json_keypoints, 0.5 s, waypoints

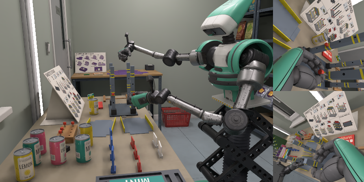R 553 -420 1134, -27 93 -24, 93 19 -30, 20, tips 15 29 124, 24 64 125, 6 64 126, -10 40 66, -22 39 60. L 555 -50 947, 5 -100 1, -91 -4 42, 5, tips 16 -37 124, 24 -59 126, 6 -54 124, -10 -43 56, -22 -42 51. Base. Camera 718 1211 1229, -13 -97 -20, -99 14 -2
{"right": {"points": [584.9, -532.1, 1162.2, 534.1, -423.9, 1139.8, 571.3, -416.2, 1127.9], "thumb": [14.8, 29.4, 124.3], "index": [23.7, 64.2, 125.2], "middle": [6.3, 64.1, 125.6], "ring": [-10.0, 40.3, 65.8], "little": [-21.5, 38.7, 59.9]}, "left": {"points": [549.3, 70.0, 946.0, 543.6, -50.3, 952.0, 565.8, -49.4, 941.7], "thumb": [15.7, -37.0, 124.2], "index": [23.8, -58.9, 125.6], "middle": [6.0, -54.1, 124.5], "ring": [-10.0, -43.0, 56.2], "little": [-22.2, -42.1, 51.1]}, "base": [0.0, 0.0, 0.000]}

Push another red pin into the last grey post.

{"right": {"points": [584.9, -532.2, 1162.1, 533.9, -424.0, 1139.8, 571.4, -416.2, 1127.8], "thumb": [14.6, 29.7, 124.4], "index": [23.7, 63.5, 125.3], "middle": [6.3, 63.9, 125.6], "ring": [-10.1, 40.3, 65.8], "little": [-21.1, 38.8, 59.3]}, "left": {"points": [549.3, 51.7, 945.2, 544.6, -68.6, 950.7, 564.9, -67.7, 941.3], "thumb": [15.7, -37.4, 123.7], "index": [23.8, -58.4, 125.1], "middle": [6.0, -54.5, 124.4], "ring": [-10.1, -43.2, 56.1], "little": [-21.9, -42.2, 51.1]}, "base": [-0.1, -0.1, -0.001]}
